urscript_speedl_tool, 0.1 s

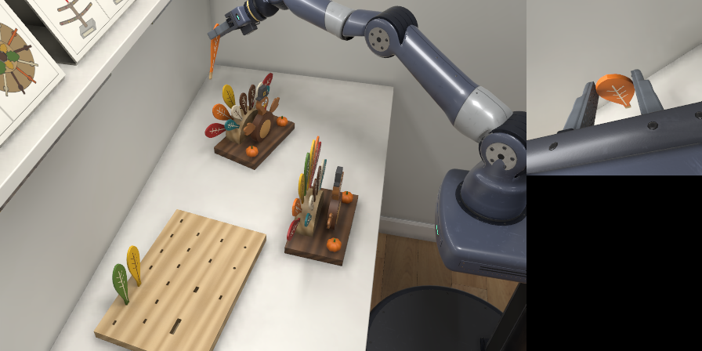R -133 746 1400, -80 58 13, 39 34 85, 43. Base. Camera 1096, 0 68 74, 100 0 0

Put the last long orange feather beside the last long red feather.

speedl(in_tool([0.000, 0.000, 0.000, 0.00, 0.00, 0.00]), a=5)
rq_move(181)
set_base([-0.002, -0.077, 0.00])
